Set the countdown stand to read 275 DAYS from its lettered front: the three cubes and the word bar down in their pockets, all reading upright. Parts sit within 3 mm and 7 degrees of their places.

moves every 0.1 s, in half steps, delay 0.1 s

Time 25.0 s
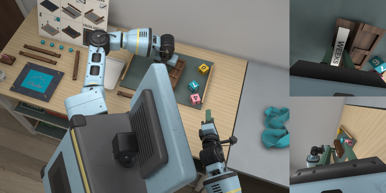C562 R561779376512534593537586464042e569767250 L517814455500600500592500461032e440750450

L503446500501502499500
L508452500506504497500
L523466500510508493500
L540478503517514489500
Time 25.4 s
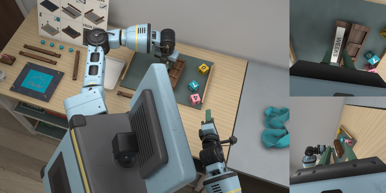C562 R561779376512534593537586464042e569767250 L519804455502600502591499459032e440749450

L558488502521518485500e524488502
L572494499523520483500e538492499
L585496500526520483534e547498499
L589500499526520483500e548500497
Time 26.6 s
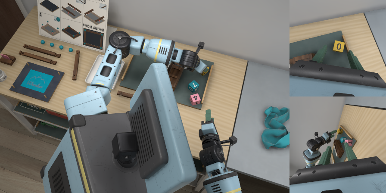C562 R561779376512534593537586464042e569767250 L564804455544581539566500425066e464750447

L503504500
hold
hold
hold
L504510504
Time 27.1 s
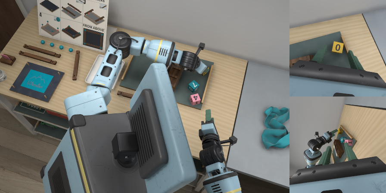C562 R561779376512534593537586464042e569767250 L565805455546580539565500424066e464750447

L508520506501500499500
L513532507
L513538510
L511540509
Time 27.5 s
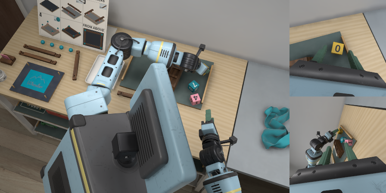C562 R561779376512534593537585464042e569767250 L567809456546579539565500424066e466752447

L510534507501498499486
L506524506
L503514503500500500500
L501506501
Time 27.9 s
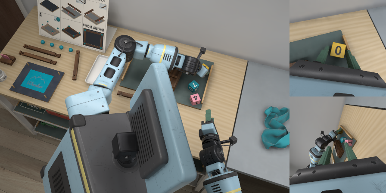C562 R561779376512534593537585464042e569767250 L569816458546579540566500425052e468755446

hold
hold
L500500500500500500460
L500500500500500500460
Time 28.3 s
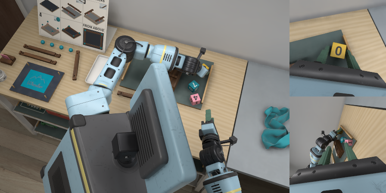C562 R561779376512534593537586464042e569767250 L569817458546579540565500424052e468755446

L500500500500500500460
L500500500500500500490
L500500500500500500490
L500500500500500500490
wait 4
L500490500
L500478500
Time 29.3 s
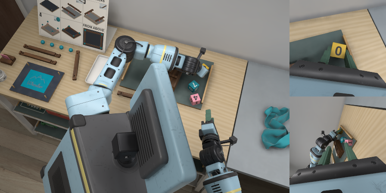C562 R561779376512534593537586464042e569767250 L569817458546579540565500424039e468755446

L499458499499500501500e497476503
L497442497494498503500
L492434497489496508500
L487440496480494514500
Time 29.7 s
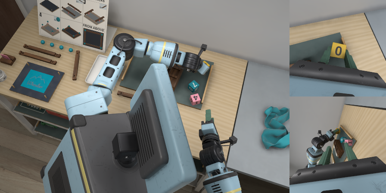C562 R561779376512534593537586464042e569767250 L569808458545580539566499425039e468751446

L483446491473494518500
L477454486469492523500
L470468482469492523500
L466482480469492523500
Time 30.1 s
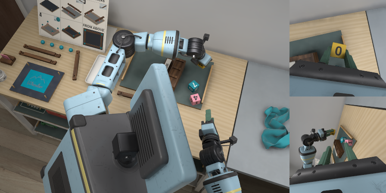C562 R561779376512534593537585464042e569767250 L565796456532591525570495429039e469746446

L459494481469492523500
L456500481469492523500
L453502479469492523500
L452500477469492523500
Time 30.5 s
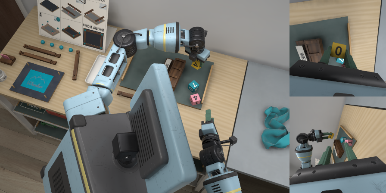C562 R561779376512534593537586464042e569767250 L556794452515599504575491435039e470744445

L452500477469492523500
L451500479469490523500
L451500479469490523500
L452500477469492523500
